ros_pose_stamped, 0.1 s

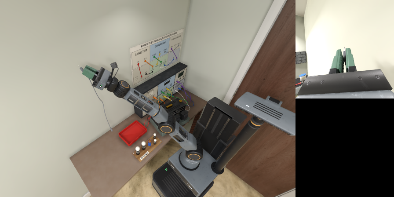R 489 -449 671, 64 -51 58, -67 -74 9, 10. Base. Camera 615 190 1039, -45 -58 -68, -80 60 1
pose: {position: {x: 0.4889, y: -0.4490, z: 0.6706}, orientation: {x: 0.442, y: -0.126, z: 0.821, w: 0.337}}
gripper: {position: 0.0104}
base: {forward: 0.0000, left: 0.0000, turn_left: 0.000}

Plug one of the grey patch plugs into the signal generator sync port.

pose: {position: {x: 0.4888, y: -0.4488, z: 0.6708}, orientation: {x: 0.442, y: -0.126, z: 0.821, w: 0.337}}
gripper: {position: 0.0000}
